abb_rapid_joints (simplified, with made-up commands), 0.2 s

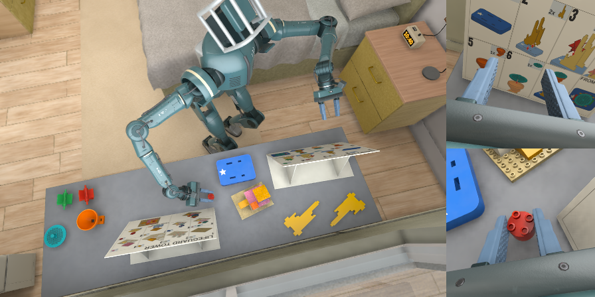R joints 68 100 -105 88 -11 45 -107, 375 -501 44, 60 55 -58, 67 -74 -1, 30. L joints 88 51 -78 115 -121 55 43, 553 114 259, 71 -41 -57, -50 -87 1, 55. Torso joints 295. Base. Camera 585 -601 1256, -26 25 -93, 73 69 -2
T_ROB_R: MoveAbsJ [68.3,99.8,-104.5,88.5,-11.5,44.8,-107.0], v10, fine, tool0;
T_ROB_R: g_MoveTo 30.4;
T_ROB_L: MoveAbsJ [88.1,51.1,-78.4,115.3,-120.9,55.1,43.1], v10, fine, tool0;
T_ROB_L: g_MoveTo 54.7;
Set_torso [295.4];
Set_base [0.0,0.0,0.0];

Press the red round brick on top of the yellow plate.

T_ROB_R: MoveAbsJ [67.2,104.0,-98.9,95.0,-16.2,40.0,-97.9], v150, fine, tool0;
T_ROB_R: g_MoveTo 17.8;
